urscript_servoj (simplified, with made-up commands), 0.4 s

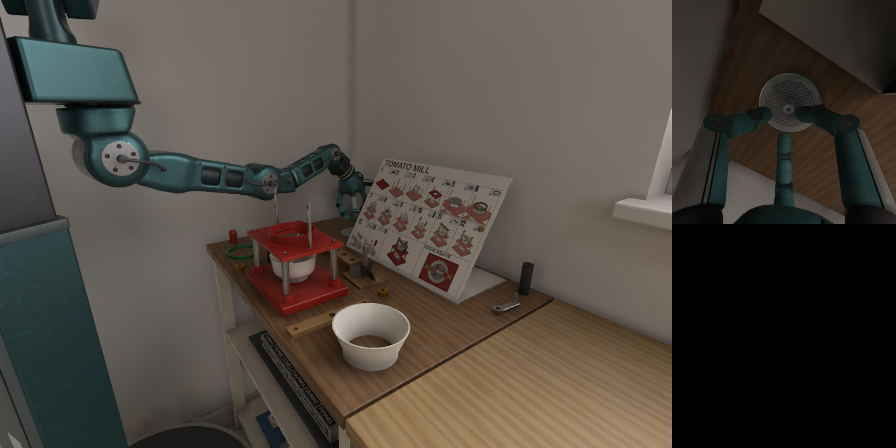R joints 15 67 39 -12 -60 -164, 738 -202 58, 12 -7 -99, -87 48 -14, 34, tips 0 -25 152, 22 13 153, -22 13 153. Torso joints 483. Base. Camera -310 -681 420, 84 44 -32, 46 -89 -1
servoj([0.2607, 1.1699, 0.6880, -0.2099, -1.0465, -2.8681])
rq_move(197)
set_thumb([0.000, -0.025, 0.152])
set_index([0.022, 0.013, 0.153])
set_middle([-0.022, 0.013, 0.153])
set_torso([0.483])
set_base([0.000, 0.000, 0.0000])

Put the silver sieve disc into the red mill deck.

servoj([0.2636, 1.1705, 0.6736, -0.2174, -1.0333, -2.8584])
set_index([0.022, 0.012, 0.153])
set_middle([-0.022, 0.012, 0.153])
set_base([0.000, 0.000, 0.0004])
